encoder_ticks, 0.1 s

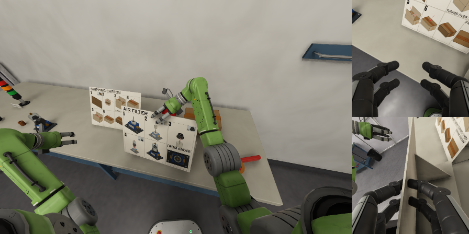R joints -9 17 77 25 108 -138 114, 542 71 294, -13 78 -61, 83 -25 -50, 0, tips 19 -11 144, 18 1 143, -18 1 144, -18 -11 145. L joints 49 -19 90 58 63 -120 103, 477 512 233, 59 13 -80, 21 -98 0, 40, tips 18 28 146, 18 -28 147, -18 -27 146, -18 28 146. Torso joints 722. Base. Head -3 44. Camera 115 -7 713, 72 -4 -70, -5 -100 0
1950,2239,2925,2329,3282,479,3347,0,19,-11,144,18,1,143,-18,1,144,-18,-11,145,2607,1836,3067,2710,2760,680,3218,40,18,28,146,18,-28,147,-18,-27,146,-18,28,146,722,0,0,2048,2013,2548

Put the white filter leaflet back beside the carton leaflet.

1948,2243,2922,2326,3281,479,3348,0,19,17,127,18,-35,113,-18,-38,111,-18,31,114,2608,1840,3065,2706,2761,681,3216,40,18,28,146,18,-28,147,-18,-28,146,-18,28,146,723,-5,-16,2048,2013,2548
